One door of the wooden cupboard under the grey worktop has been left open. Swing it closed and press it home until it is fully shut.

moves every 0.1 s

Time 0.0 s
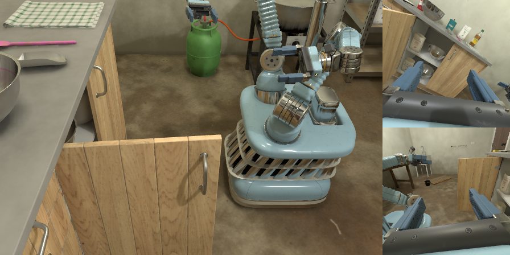C540 R513657606521507402403486478094e580640666 L566648501400507496494463593094e648662577

R501499499 L501499499500500500460
L496501496499501499460
R500498500 L489504490499502499460
L480507482498503498460
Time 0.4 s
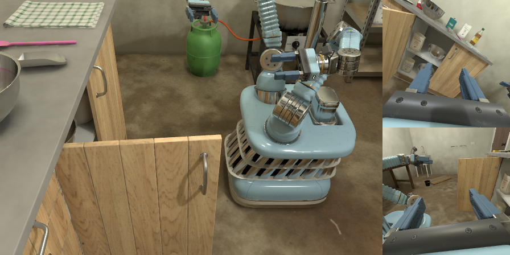C540 R513657606521507402403486479094e580640666 L563649498400508498495464593051e648660574

L475510476497503497460
L471513470496504496460
R501499499 L469516465495505496470
L469519461495506495500
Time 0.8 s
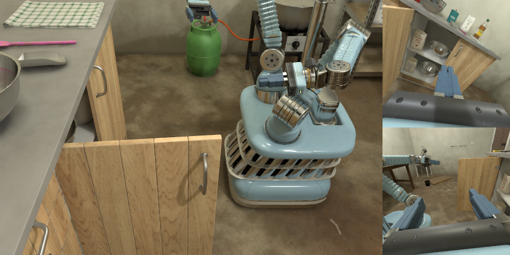C540 R513657606521507402403486479094e580640666 L550656485401515505500470595000e647649555

L472521460495506495500
L475523459494505495500
L479525458494505495500
L482528458494505495500
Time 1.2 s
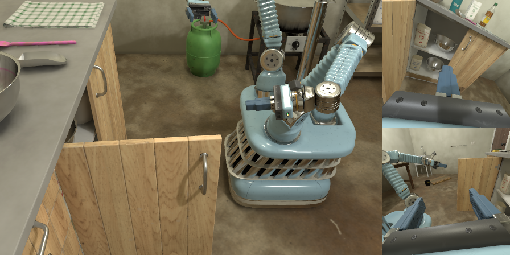C540 R513657606521507402403486479094e580640666 L540666467403523512507478597000e638641531

L485530458495505495500
L489531459495506495500
L492533459494506495500
L495535461494505495500
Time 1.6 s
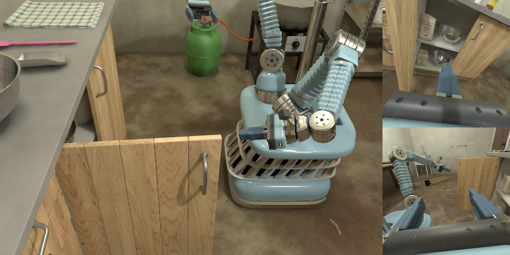C540 R513657606521507402403486479094e580640666 L535681449407532519515485598000e622638511

L496536462494505495500
L497538462494506495500
L498539463494506495500
L499540465494505495500
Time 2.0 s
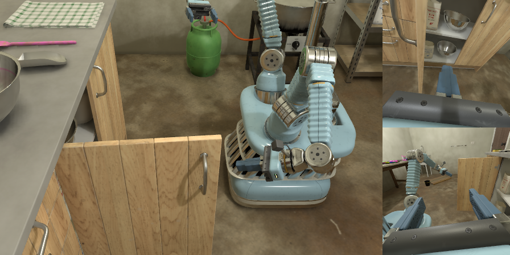C540 R513657606521507402403486479094e580640666 L534698433412541524523492597000e597641494

L499541466494505494500e449528463
L497542468494506494500
L495543469494506494500
L490543472494506494500
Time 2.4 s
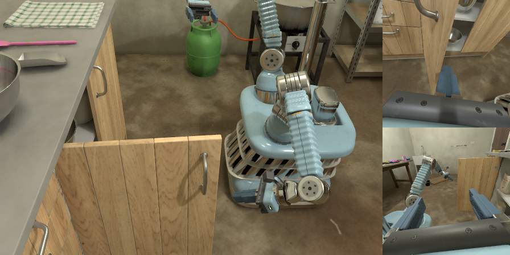C540 R513657606521507402403486479094e580640666 L532717420419551529532497595000e577655479

L485542475493507494500
L478541479493507494500
L472540482493507494500
L469537488493507494500
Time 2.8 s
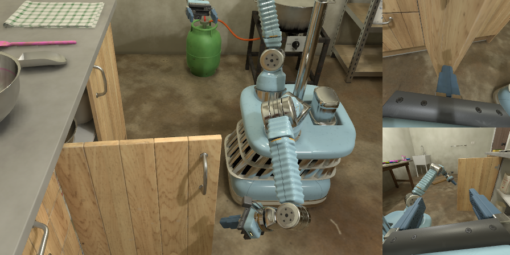C540 R513657606521507402403486479094e580640666 L522736411428561532543502590000e567671468

L470532493493506495500
L473525498494504496500
L477520501495503496500
L482514502497503497500
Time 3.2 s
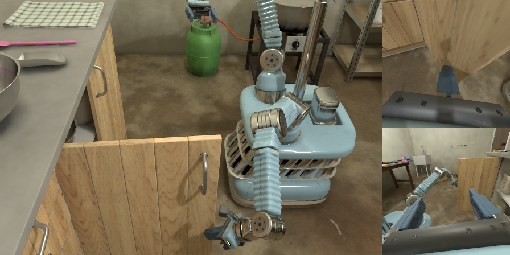C540 R513657606521507402403486479094e580640666 L511747410434568533549506587000e561680466

L488509502498502498500
L494504501
L497499501499500500500
hold
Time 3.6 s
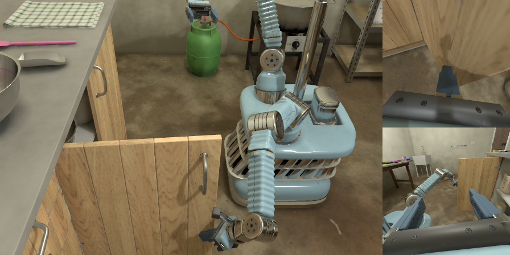C540 R513657606521507402403486478094e580640666 L508749410436569533551506586000e559683466

hold
L501498500
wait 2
L501496501
L502496501
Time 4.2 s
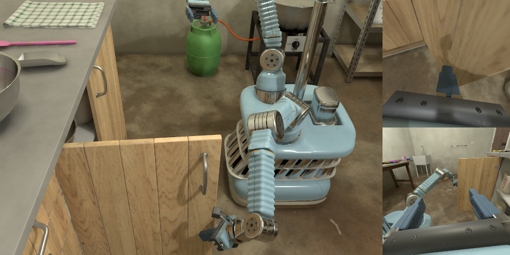C540 R513657606521507402403486478094e580640666 L509749410435569533550507586000e559682466

hold
hold
hold
L500498505
L500498510e495493508
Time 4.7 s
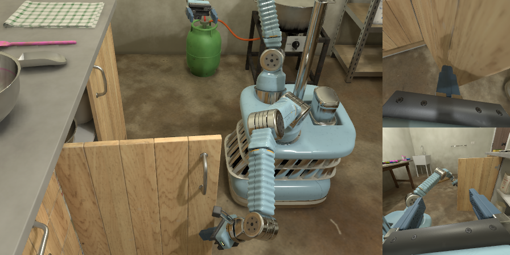C540 R513657606521507402403486478094e580640666 L509749411435569533550507586000e559681466

L500498516
L499498520
L498497527500499501500
L497498534500498501500
